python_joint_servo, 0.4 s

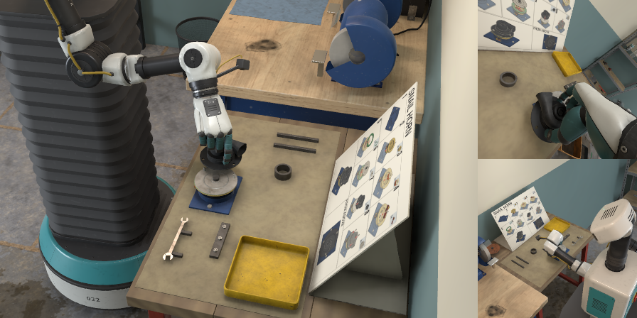R joints 16 10 89 -22 -86 58, 486 -380 82, 1 1 -100, 49 -87 -1, 40, tips 15 8 124, 15 82 125, 7 45 63, -11 43 56, -22 42 51. Torso joints 450. Base. Camera 726 -1465 1010, -14 75 -65, 98 18 0
arm.servo_j([0.280, 0.169, 1.560, -0.378, -1.495, 1.011])
arm.gripper.move(0.040)
arm.move_thumb(0.015, 0.008, 0.124)
arm.move_index(0.015, 0.082, 0.125)
arm.move_middle(0.007, 0.045, 0.063)
arm.move_ring(-0.011, 0.043, 0.056)
arm.move_little(-0.022, 0.042, 0.051)
torso.move(0.450)
base.move(0.000, 0.000, 0.000)

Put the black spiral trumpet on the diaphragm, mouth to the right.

arm.servo_j([0.417, 0.159, 1.341, -0.492, -1.669, 1.401])
arm.gripper.move(0.025)
arm.move_thumb(0.016, 0.024, 0.124)
arm.move_index(0.016, 0.067, 0.124)
arm.move_ring(-0.010, 0.042, 0.056)
